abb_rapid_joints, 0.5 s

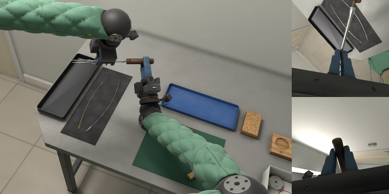R joints -52 116 24 109 110 65 89, 835 -465 252, 82 29 49, 37 37 -85, 18. L joints 119 -13 -108 68 -72 94 8, 762 -320 290, 22 31 -93, -88 -35 -32, 4. Torso joints 561. Camera 55 -527 1018, 63 3 -78, 16 -98 9
T_ROB_R: MoveAbsJ [-52.3,116.4,23.7,109.1,110.2,65.3,89.2], vmax, fine, tool0;
T_ROB_R: g_MoveTo 18.4;
T_ROB_L: MoveAbsJ [118.6,-12.5,-107.5,67.9,-72.4,94.0,7.5], vmax, fine, tool0;
T_ROB_L: g_MoveTo 4.5;
Set_torso [561.5];

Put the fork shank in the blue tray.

T_ROB_R: MoveAbsJ [-52.2,116.2,23.6,109.1,109.9,65.2,89.4], vmax, fine, tool0;
T_ROB_R: g_MoveTo 0.1;
T_ROB_L: MoveAbsJ [104.6,-9.4,-94.4,51.9,-48.2,104.1,3.6], vmax, fine, tool0;
T_ROB_L: g_MoveTo 0.0;
